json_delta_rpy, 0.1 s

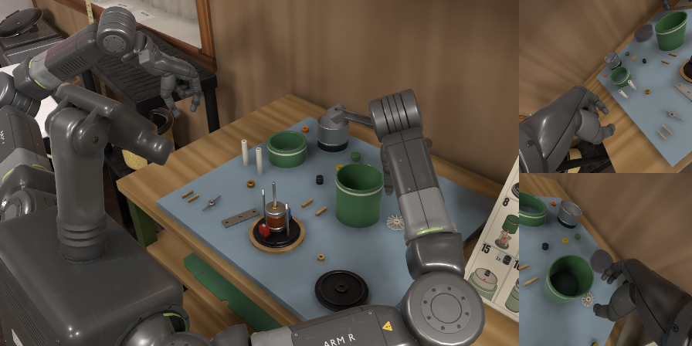R 618 -139 134, 0 0 -100, 94 34 0, 50, tips 15 15 125, 24 79 125, 6 79 125, -10 40 66, -21 39 59. L 448 292 195, 0 0 -100, -98 21 0, 11, tips 15 -28 124, 15 -65 125, 6 -44 74, -10 -40 66, -22 -39 59. Base. Camera -84 -587 745, 52 62 -59, 74 -67 -6

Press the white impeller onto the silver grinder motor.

{"right": {"position": {"x": 1.4, "y": -2.0, "z": -17.0}, "rotation": {"roll": -0.1, "pitch": 0.1, "yaw": 3.2}}, "left": {"grip": 0.11}}
